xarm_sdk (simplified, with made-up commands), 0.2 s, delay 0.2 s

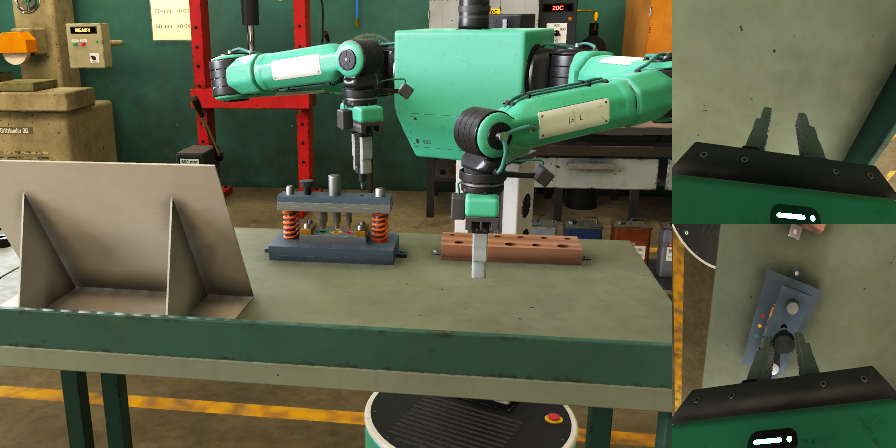R 496 -36 184, -1 1 -100, 59 80 0, 26. L 707 302 95, 0 0 -100, 92 39 0, 32. Base. Camera 1749 728 474, -80 -53 -27, -55 84 -2
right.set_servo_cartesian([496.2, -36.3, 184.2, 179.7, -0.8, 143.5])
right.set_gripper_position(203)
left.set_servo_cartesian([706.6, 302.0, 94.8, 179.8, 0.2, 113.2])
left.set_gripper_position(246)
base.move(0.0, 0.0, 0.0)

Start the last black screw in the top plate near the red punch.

right.set_servo_cartesian([496.4, -36.4, 176.8, 179.7, -0.8, 143.6])
right.set_gripper_position(0)
left.set_servo_cartesian([706.8, 302.1, 94.7, 179.8, 0.3, 113.2])
